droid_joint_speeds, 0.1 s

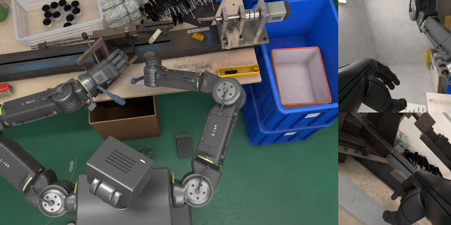R joints 106 29 -116 101 57 -59 84, 603 -93 808, 5 0 -100, 100 3 5, 13, tips 13 21 104, 13 57 105, 5 37 62, -8 34 56, -18 33 50. L joints 111 51 -82 130 39 -29 24, 487 -17 1125, 84 -38 -39, 13 84 -53, 26, tips 13 -20 104, 18 -58 105, 4 -59 105, -10 -59 102, -23 -61 92. Torso joints 556. Base. Camera -9 -175 1983, 34 2 -94, -7 -100 -4

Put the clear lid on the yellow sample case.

[-0.02, -0.01, 0.01, 0.00, -0.02, -0.01, 0.02, 0.83, 0.000, 0.000, 0.000, 0.000, 0.000, 0.000, 0.000, 0.000, 0.000, 0.000, 0.000, 0.000, 0.000, 0.000, 0.000, 0.00, -0.02, 0.01, 0.01, -0.01, -0.02, 0.01, 0.69, 0.000, 0.000, 0.000, 0.000, 0.000, 0.000, 0.000, 0.000, 0.000, 0.000, 0.000, 0.000, 0.000, 0.000, 0.000, 0.000, 0.000, 0.000, 0.00]
